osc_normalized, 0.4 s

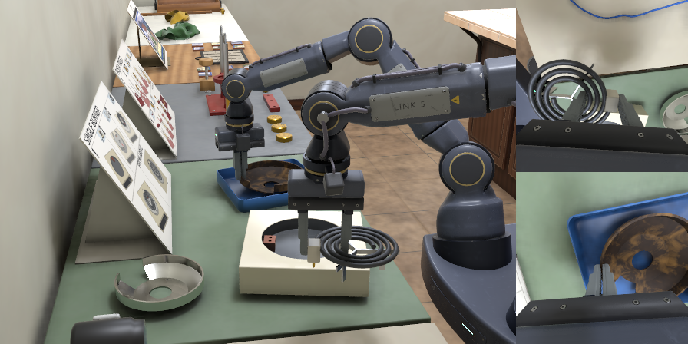R 499 -476 52, 0 0 -100, -100 -4 0, 2. L 474 101 164, 0 0 -100, 96 -28 0, 51. Base. Camera 750 929 653, -19 -90 -39, -98 21 -2

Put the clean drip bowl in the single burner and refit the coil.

[-0.001, 0.000, -0.049, 0.000, 0.000, 0.000, 0.99, 0.000, 0.000, 0.000, 0.000, 0.000, 0.000, 0.25, 0.000, 0.000, 0.000]
